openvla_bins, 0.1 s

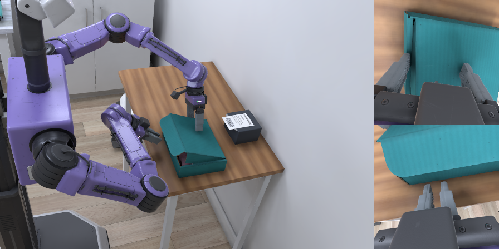R -119 52 1534, 64 37 67, 31 67 -67, 16. L 30 -6 1590, 0 92 39, 32 37 -87, 90. Base. Camera 1151, 13 -73 -67

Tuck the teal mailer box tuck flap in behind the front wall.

127 127 128 131 132 124 44 128 128 128 128 128 128 245 128 128 128
